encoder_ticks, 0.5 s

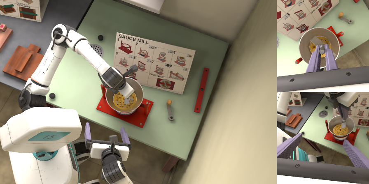R joints 88 21 -25 116 -72 101 41, 305 -5 395, 7 74 -67, 89 -35 -30, 128. L joints 125 36 -94 103 -75 100 89, 455 166 273, 26 11 -96, 39 -92 1, 13. Torso joints 303. Base. Camera 293 -339 1651, 14 33 -94, 94 -33 2
3044,2292,1765,3370,1224,3194,2510,128,3473,2455,980,3215,1197,3184,3061,13,303,0,0,2048

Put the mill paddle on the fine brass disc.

3046,2292,1765,3370,1224,3194,2511,128,3415,2487,917,3315,1136,3135,3273,0,303,0,0,2048
